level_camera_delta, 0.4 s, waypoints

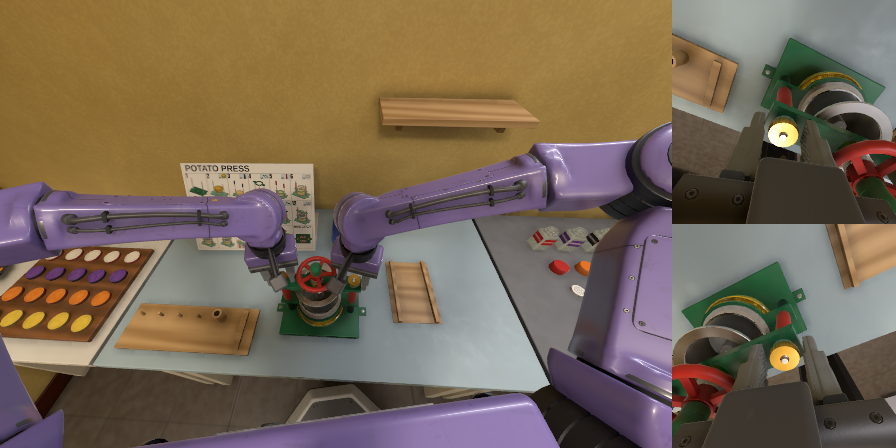R 42 473 244, 1 100 0, 96 -1 -29, 39. L -128 473 252, 0 100 0, 98 0 20, 39. Base. Head -6 49. Camera 669, 0 75 66, 100 0 0

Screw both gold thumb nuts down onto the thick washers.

R500500500500548500500 L500499500500452500500 B500500500 E500500
